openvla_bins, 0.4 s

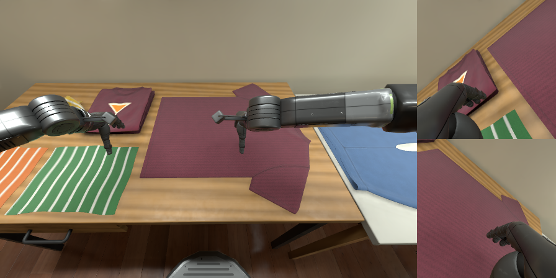R 109 -8 596, 0 65 76, 0 -76 65, 96, tips 15 -12 123, 21 106 124, 4 106 125, -13 107 122, -28 104 102. L -325 -5 594, 0 65 76, 0 76 -65, 96, tips 15 12 123, 21 -106 124, 4 -106 125, -13 -107 122, -28 -104 102. Base. Head 0 46. Camera 1373, 0 -65 -76

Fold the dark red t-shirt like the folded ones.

154 155 119 128 128 128 181 128 141 129 128 115 129 128 115 128 128 114 128 129 120 132 144 141 131 128 128 128 181 128 115 129 128 141 129 128 141 128 128 142 128 129 136 132 128 128 128 128 128
